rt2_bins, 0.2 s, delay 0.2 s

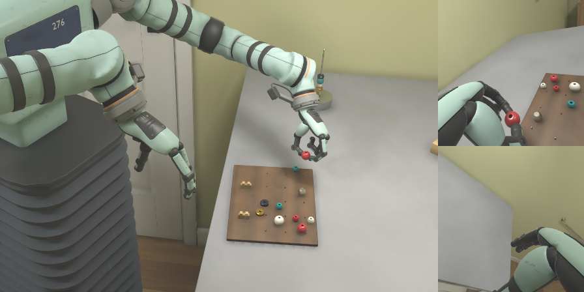R 482 -145 309, 0 0 -100, 100 0 0, 81, tips 13 -10 103, 18 89 104, 3 90 105. L 527 301 75, -5 -42 -91, -99 13 0, 8, tips 15 -24 90, 15 -53 91, 6 -38 53. Base. Camera 923 -671 875, -44 67 -60, 84 55 0

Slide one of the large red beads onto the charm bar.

0 128 128 128 128 128 128 0 128 128 128 128 128 128 128 128 128 116 163 141 127 129 143 255 128 128 128 128 128 128 128 128 128 128 128 128
